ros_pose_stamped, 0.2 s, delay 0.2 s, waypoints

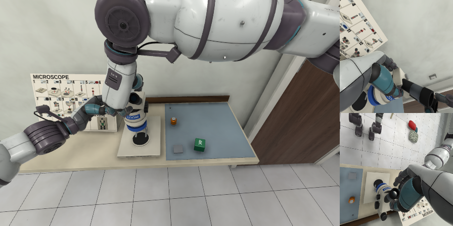R 605 95 1081, 71 -4 -71, -56 58 -59, 50, tips 21 23 153, 34 93 154, 9 94 154. L 683 166 997, 16 -99 0, -98 -16 13, 75, tips 19 -19 156, 33 -110 157, 9 -118 154. Base. Head -3 43. Camera 231 -5 1354, 73 -4 -68, -5 -100 0
right_pose: {position: {x: 0.6048, y: 0.0947, z: 1.0813}, orientation: {x: -0.418, y: 0.824, z: -0.191, w: 0.333}}
right_gripper: {position: 0.0500}
right_thumb: {thumb_x: 0.0213, thumb_y: 0.0227, thumb_z: 0.1531}
right_index: {index_x: 0.0340, index_y: 0.0927, index_z: 0.1545}
right_middle: {middle_x: 0.0088, middle_y: 0.0935, middle_z: 0.1545}
left_pose: {position: {x: 0.6834, y: 0.1657, z: 0.9974}, orientation: {x: 0.569, y: -0.422, z: 0.506, w: 0.493}}
left_gripper: {position: 0.0746}
left_thumb: {thumb_x: 0.0193, thumb_y: -0.0194, thumb_z: 0.1562}
left_index: {index_x: 0.0325, index_y: -0.1105, index_z: 0.1571}
left_middle: {middle_x: 0.0088, middle_y: -0.1183, middle_z: 0.1543}
base: {forward: 0.0000, left: 0.0000, turn_left: 0.000}
head: {pan: -0.053, tilt: 0.746}

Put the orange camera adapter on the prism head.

right_pose: {position: {x: 0.5739, y: 0.0775, z: 1.1107}, orientation: {x: -0.418, y: 0.824, z: -0.190, w: 0.332}}
right_gripper: {position: 0.0498}
right_thumb: {thumb_x: 0.0213, thumb_y: 0.0221, thumb_z: 0.1531}
right_index: {index_x: 0.0340, index_y: 0.0928, index_z: 0.1544}
right_middle: {middle_x: 0.0088, middle_y: 0.0938, middle_z: 0.1544}
left_pose: {position: {x: 0.6851, y: 0.1660, z: 0.9970}, orientation: {x: 0.572, y: -0.419, z: 0.508, w: 0.488}}
left_gripper: {position: 0.0596}
left_thumb: {thumb_x: 0.0196, thumb_y: -0.0357, thumb_z: 0.1547}
left_index: {index_x: 0.0317, index_y: -0.1004, index_z: 0.1577}
left_middle: {middle_x: 0.0089, middle_y: -0.1183, middle_z: 0.1543}
base: {forward: -0.0004, left: -0.0001, turn_left: -0.001}
head: {pan: -0.050, tilt: 0.747}
